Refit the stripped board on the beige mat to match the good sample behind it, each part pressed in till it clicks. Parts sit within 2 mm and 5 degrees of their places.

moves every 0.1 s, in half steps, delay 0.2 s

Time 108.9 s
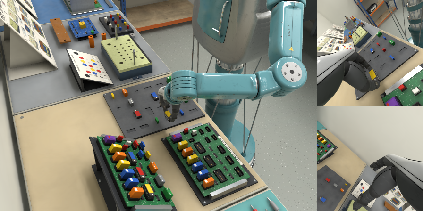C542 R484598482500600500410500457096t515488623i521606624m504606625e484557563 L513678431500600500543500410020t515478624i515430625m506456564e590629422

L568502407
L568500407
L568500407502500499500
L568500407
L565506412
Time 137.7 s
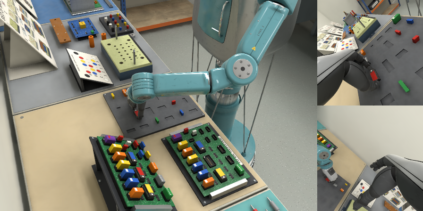C542 R484598482500600500410500457096t515488623i521606624m504606625e484557563 L483692452500600500542500409021t515478624i516429625m506457574e559637438

L500498500500498500500m500500497
L500480500500492500500i502513497m500500497
L500462500500482500500m500500497
L505446497500462500500m500500497
L514442488500442500500
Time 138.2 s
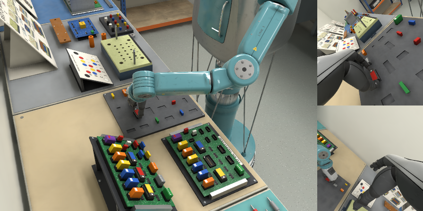C542 R483598482500600500410500457096t515488623i521606624m504606625e484557563 L483689452500600500548500412019t515477624i515429625m506457569e561637437

L527450475501434502500m500500497
L537466466503432501500
L545482459503432501500m500500497
L548494457500432500500
L550500455500432500500
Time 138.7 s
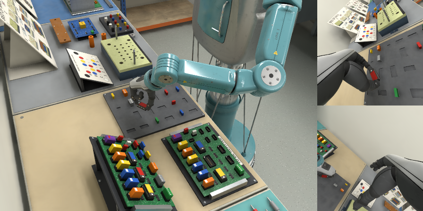C542 R484598482500600500410500457096t515488623i521606624m504606625e484557563 L490678445500600500588500452019t515477624i515430625m506457565e581638429

L550500455502432499500m500499499
L550500455502432499500
L550500455500432500500
L550502455500432500500
L550502455500432500500
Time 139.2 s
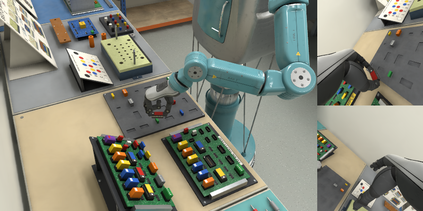C542 R484598482500600500410500457096t515488623i521606624m504606625e484557563 L503678433500600500599500512020t515477624i515430625m506456563e599638427

L549500454500432500500
L549500454500432500500
L550500455500432500500
L548500457500432500500
L548502457500432500500
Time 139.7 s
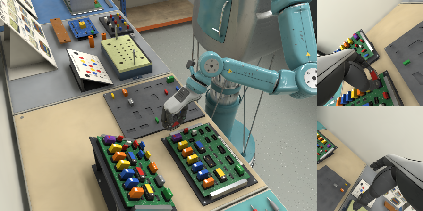C542 R484598482500600500410500457096t515488623i521606624m504606625e484557563 L516678421499600500574501567020t515477624i515430625m506456563e607640431

L550502455499432498500
L549502454499432498500e490516511
L550502455501432497500e485514510
L548500457502432499500e482514512
L548502457500432500500e479514511
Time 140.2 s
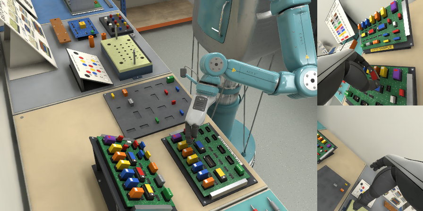C542 R484598482500600500410500457096t515488623i521606624m504606625e484557563 L529678409499600499521501598020t515477624i515430625m506456563e607645435

L546512458499432498500
L540524462499436498500
L525534476499450498500
L511538491499468498500
L503528498500486500500
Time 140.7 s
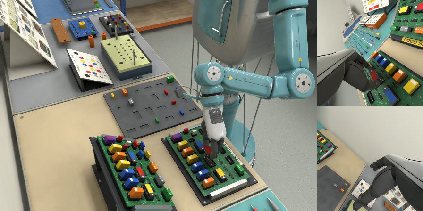C542 R483598482500600500410500457096t515488623i521606624m504606625e484557563 L540682399500600499464501593020t515477624i515430625m506456563e601649439

L500512500500496500500
hold
hold
L500500500497502499500
L499502503494502499500
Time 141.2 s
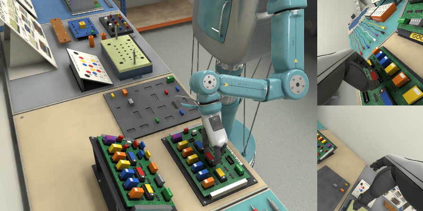C542 R484598482500600500410500457096t515488623i521606624m504606625e484557563 L541686399500600499458501591020t515477624i515430625m506456563e600651440

L501504502496500501500
L500506500
L500508500
L500508500
hold
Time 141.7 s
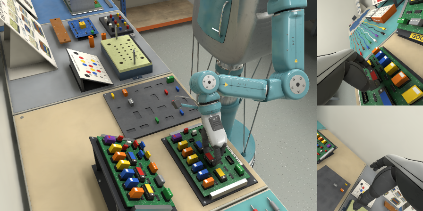C542 R484598482500600500410500457096t515488623i521606624m504606625e484557563 L540687399500600497458503591020t515477624i515430625m506456563e600651441

hold
hold
Lt500491498i501510498
Lt500497500i500503500
Lt500501500i500499500
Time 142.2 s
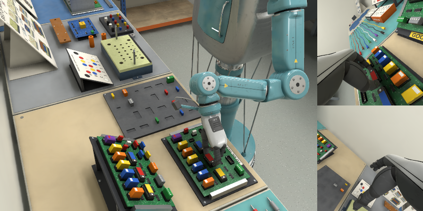C542 R484598482500600500410500457096t515488623i521606624m504606625e484557563 L541687399500600497458503591020t515477624i515429625m506456563e600651441

Lt500501500i500499500
Lt500502500i500498500
Lt500502500i500498500
Lt500504500i500497500
Lm500500502
Li500498500m500501506
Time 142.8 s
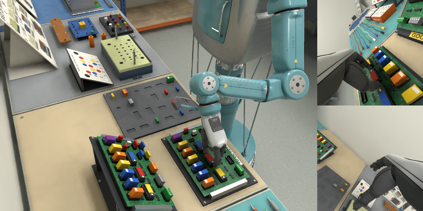C542 R484598482500600500410500457096t515488623i521606624m504606625e484557563 L541687399500600497458503591024t515480624i515426625m506456563e600651441

Lm500502507
L500498500m500500506
L499482503507500503500
L496466505516500506500
L487472520522498507500m500500501e487496494
